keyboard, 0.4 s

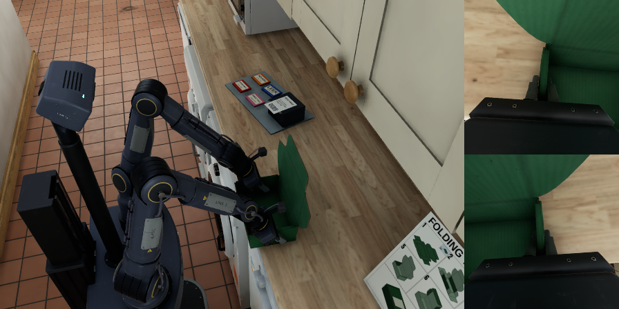R 106 1139 788, 54 84 11, 19 0 -98, 11. L 66 1139 1008, 54 84 10, 20 -1 -98, 13. Base. Camera 1164, -3 69 72, 100 5 0

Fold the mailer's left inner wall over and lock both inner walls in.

R> x4 L> a1 r11 z23
